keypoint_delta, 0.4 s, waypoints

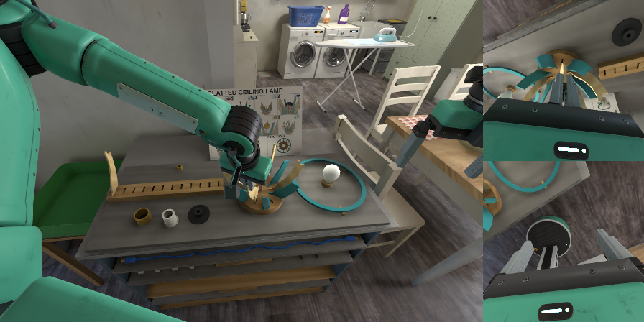R 378 267 279, 0 100 0, 97 0 -24, 110. L 19 405 349, 11 97 23, -91 0 42, 5. Base. Head 14 42. Camera 605, 0 67 74, 100 0 0

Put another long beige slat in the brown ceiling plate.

R499500500501499500501499500 L500508500504500498496500502 B500500500
